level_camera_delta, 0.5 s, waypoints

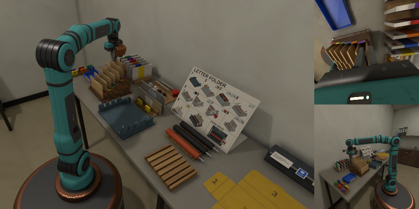R -251 621 1328, 0 100 0, 78 0 63, 13. Camera 802, 4 59 80, 100 -6 0

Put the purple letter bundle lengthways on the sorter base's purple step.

R500482500500499500496
